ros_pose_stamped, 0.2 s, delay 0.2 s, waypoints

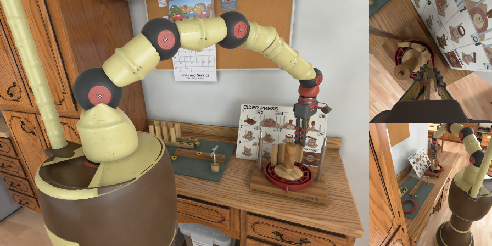R 665 -465 189, 0 1 -100, 93 -37 -1, 11. Base. Camera -343 -541 699, 76 52 -39, 53 -84 -9
pose: {position: {x: 0.6646, y: -0.4647, z: 0.1886}, orientation: {x: -0.828, y: -0.560, z: -0.002, w: 0.006}}
gripper: {position: 0.0111}
base: {forward: 0.0000, left: 0.0000, turn_left: 0.000}

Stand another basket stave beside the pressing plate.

pose: {position: {x: 0.6643, y: -0.4634, z: 0.1760}, orientation: {x: -0.828, y: -0.560, z: -0.002, w: 0.004}}
gripper: {position: 0.0073}
base: {forward: 0.0004, left: 0.0009, turn_left: 0.000}
